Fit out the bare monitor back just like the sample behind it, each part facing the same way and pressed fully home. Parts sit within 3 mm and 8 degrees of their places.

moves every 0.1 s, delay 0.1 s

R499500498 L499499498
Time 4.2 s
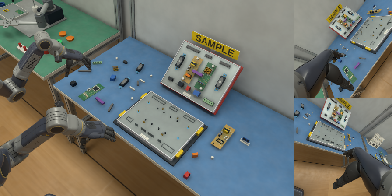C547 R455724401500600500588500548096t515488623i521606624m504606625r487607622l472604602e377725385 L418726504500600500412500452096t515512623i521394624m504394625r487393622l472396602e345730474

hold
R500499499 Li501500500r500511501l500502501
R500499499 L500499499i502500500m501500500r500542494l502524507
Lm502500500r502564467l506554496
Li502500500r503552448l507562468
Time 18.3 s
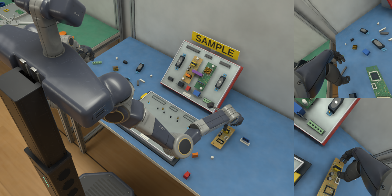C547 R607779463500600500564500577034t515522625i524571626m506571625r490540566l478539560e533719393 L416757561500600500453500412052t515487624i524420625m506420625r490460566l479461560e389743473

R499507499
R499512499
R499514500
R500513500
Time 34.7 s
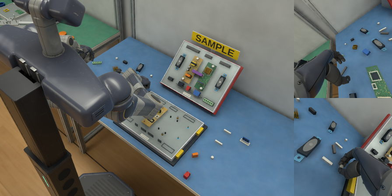C547 R494792538500600500557500582007t515535624i523556625m507557625r490540563l479539556e506721443 L416757561500600500453500412052t515487624i524420625m506420625r490460566l479461560e389743473

Rr500500497l501501498
Ri499496499l500501498
R500494499t500508498r500501497l500500498
R500486499
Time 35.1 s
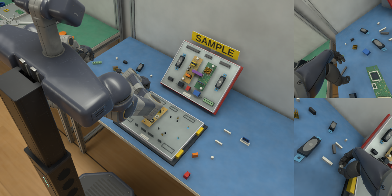C547 R494792538500600500557500582006t515535624i523555625m506557625r490540559l479540554e506721443 L416757561500600500453500412052t515487624i524420625m506420625r490460566l479461560e389743473

R501475498l500501498
R503465495500499500500
R509461488500496500500t501509497m500496498r500501499
R516463478500494500500t501510497i499495498m500495498e525499478
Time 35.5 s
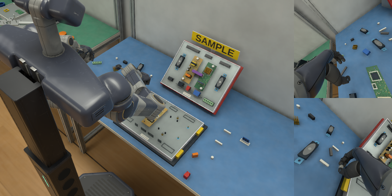C547 R494782537500600500556500583006t515535624i523555625m506557625r490541557l478541552e509721442 L416757561500600500453500412052t515487624i524420625m506420625r490460566l479461560e389743473

R522474468500491500500t501511497m499494498r499501499
R527485463499489500500t501512496i499494497m499494497r499501499
R530494460499488500500
R531499459500488500500r500501499e515508451
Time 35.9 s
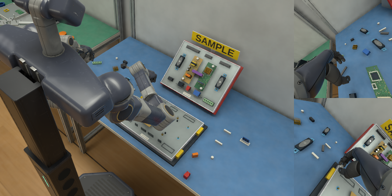C547 R504770525500600500545500589006t515535624i523555625m506557625r490542556l478542551e520723427 L416757561500600500453500412052t515487624i524420625m506420625r490460566l479461560e389743473

R530501459500488500500i499495498e513504451
R529501459499488500500
R527504462499488500500
R524508467499490500500
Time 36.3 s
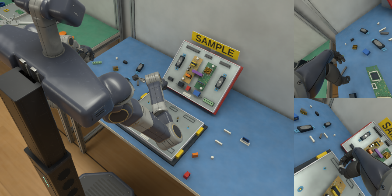C547 R518770508501600500528500596005t515536624i524555625m506557625r490543556l478542551e525726405 L416757561500600500453500412052t515487624i524420625m506420625r490460566l479461560e389743473

R517513478499494500500t500509497i499495499m500495498
R509517489500497500500t500507498i499496499m500496499
R503515496
R499510498499499501500e501499500
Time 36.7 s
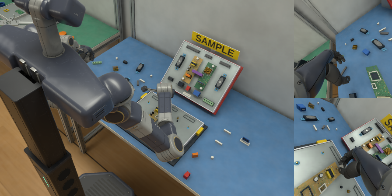C547 R526775498501600500518500598006t515535624i524555625m506557625r490543556l478542551e525726394 L416757561500600500453500412052t515487624i524420625m506420625r490460566l479461560e389743473

R499505499e503497501
Re501499501
hold
hold
